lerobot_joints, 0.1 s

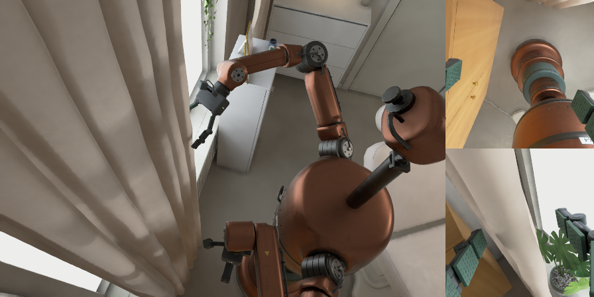R joints 126 73 -105 94 -23 38 -39, 592 -28 1556, 40 77 -49, 89 -45 1, 95. L joints 128 95 -88 142 132 -90 71, 329 262 1343, 0 0 -100, 0 -100 0, 138. Torso joints 557. Camera 343 486 2389, 11 -51 -85, -96 -29 5
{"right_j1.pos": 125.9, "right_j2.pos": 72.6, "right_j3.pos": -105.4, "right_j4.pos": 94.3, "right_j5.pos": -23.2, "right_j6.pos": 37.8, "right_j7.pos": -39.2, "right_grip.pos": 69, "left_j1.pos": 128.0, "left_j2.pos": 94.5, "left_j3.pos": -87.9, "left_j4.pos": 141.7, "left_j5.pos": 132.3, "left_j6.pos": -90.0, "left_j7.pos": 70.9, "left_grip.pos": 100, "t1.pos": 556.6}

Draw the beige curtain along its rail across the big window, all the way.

{"right_j1.pos": 125.6, "right_j2.pos": 80.0, "right_j3.pos": -106.3, "right_j4.pos": 94.7, "right_j5.pos": -24.5, "right_j6.pos": 42.5, "right_j7.pos": -40.4, "right_grip.pos": 63, "left_j1.pos": 128.2, "left_j2.pos": 94.4, "left_j3.pos": -87.9, "left_j4.pos": 141.8, "left_j5.pos": 132.5, "left_j6.pos": -90.0, "left_j7.pos": 71.2, "left_grip.pos": 100, "t1.pos": 556.7}
